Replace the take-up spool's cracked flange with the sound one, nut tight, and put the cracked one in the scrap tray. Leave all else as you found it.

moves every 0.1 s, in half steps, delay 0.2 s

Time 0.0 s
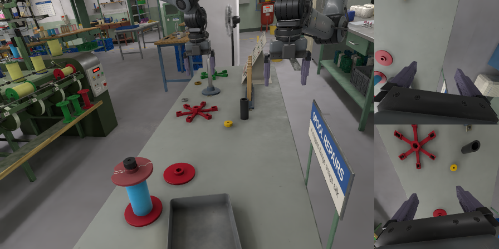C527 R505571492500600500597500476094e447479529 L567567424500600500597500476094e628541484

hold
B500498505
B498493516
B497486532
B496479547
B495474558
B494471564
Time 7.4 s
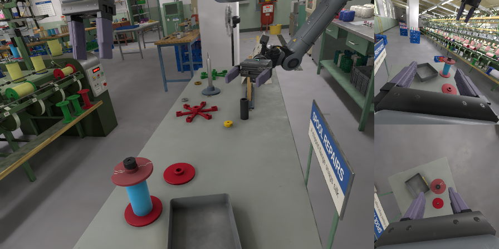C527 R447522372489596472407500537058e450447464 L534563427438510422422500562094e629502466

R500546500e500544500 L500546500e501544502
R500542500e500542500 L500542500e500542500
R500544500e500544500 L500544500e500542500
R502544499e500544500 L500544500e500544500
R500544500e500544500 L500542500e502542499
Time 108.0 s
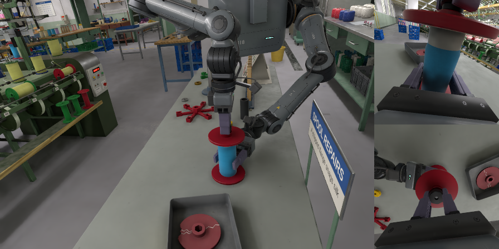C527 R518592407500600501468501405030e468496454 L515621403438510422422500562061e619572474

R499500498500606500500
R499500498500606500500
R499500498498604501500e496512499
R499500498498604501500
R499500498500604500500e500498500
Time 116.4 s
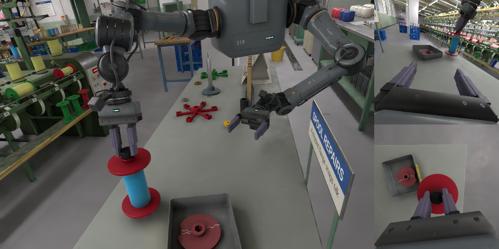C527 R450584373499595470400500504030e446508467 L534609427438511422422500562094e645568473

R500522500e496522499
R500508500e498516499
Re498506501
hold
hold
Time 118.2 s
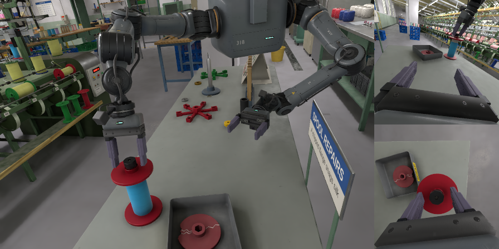C527 R450591373499595470400500504066e445513466 L534609427438511422422500562094e645568473

R507440515
R511438530
R518450551
R524466566e466494546
R523476562e471496542
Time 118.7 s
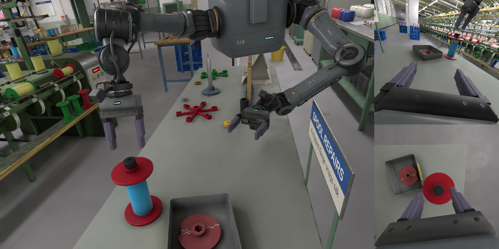C527 R451577376499595469400500504066e443509470 L534609427438510422422500563094e645568473

R519482549
R514488531
R508492519
R503496510
hold
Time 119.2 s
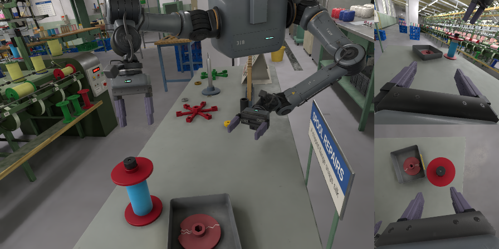C527 R457571390499595470400500504066e436509480 L534609427438511422422500563094e645569473

hold
hold
hold
hold
hold
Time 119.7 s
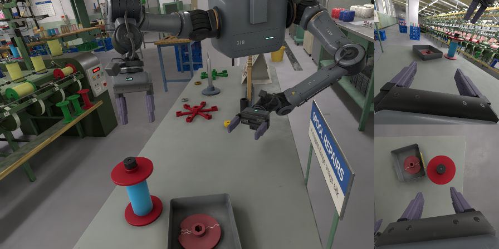C527 R457570391499595470400500504066e435509481 L534609427438510422422500562094e645569473

hold
hold
hold
hold
hold
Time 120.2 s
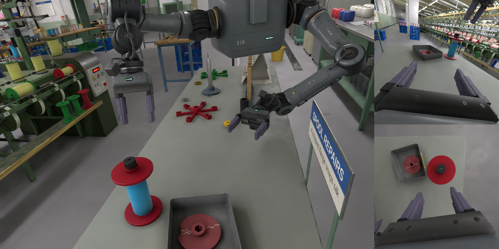C527 R457570391499595470400500504066e435509481 L534609427438510422422500562094e645569473

done
